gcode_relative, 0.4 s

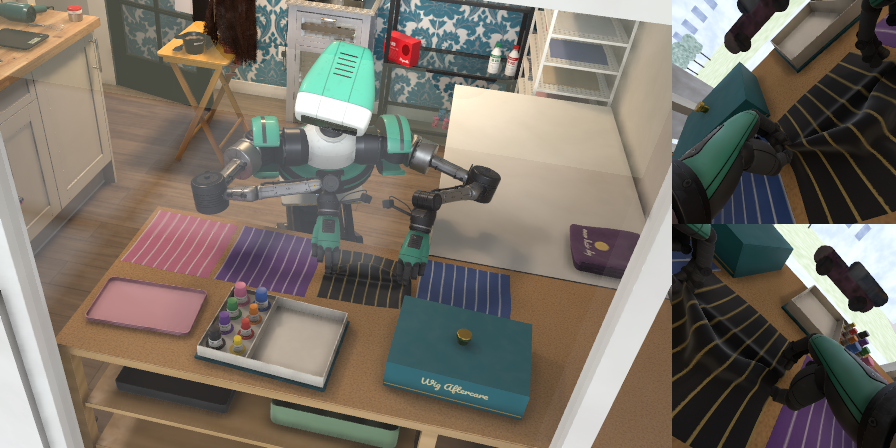R 512 -48 834, 1 0 -100, 99 -17 1, 34, tips 15 22 125, 23 71 126, 6 71 125, -10 40 66, -21 39 60. L 582 144 832, 1 0 -100, -89 45 -1, 0, tips 16 -43 123, 21 -57 125, 4 -53 123, -10 -40 66, -22 -39 60. Base. Camera 1880 -330 1993, -79 17 -59, 16 99 7

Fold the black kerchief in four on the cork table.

T1 G91 G1 X-2.1 Y-0.7 Z-7.0 A-0.4 B0.2 C-0.7 S33.7
